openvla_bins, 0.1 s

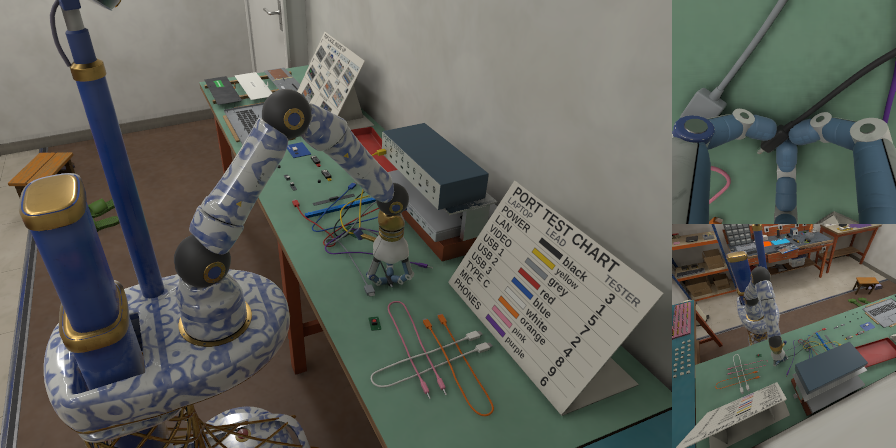R 137 144 1393, 3 80 60, 88 -30 35, 10, tips 0 -16 133, 10 8 131, -8 8 131. Base. Camera 1722, -3 -82 -57

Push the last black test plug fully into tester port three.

128 128 128 128 128 128 0 128 128 128 128 128 128 128 128 128 128 128 128
